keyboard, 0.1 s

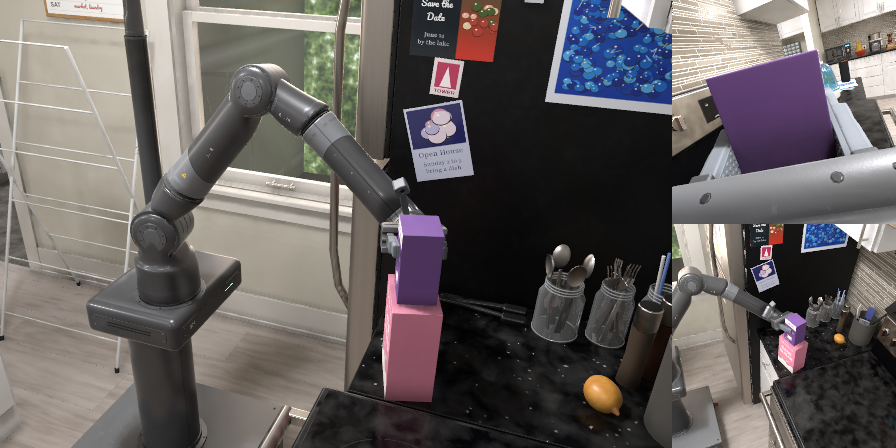R 146 441 809, -3 -27 -96, -100 1 3, 64. Camera 704, 1 44 90, 100 -3 0

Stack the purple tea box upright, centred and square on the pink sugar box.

> x4
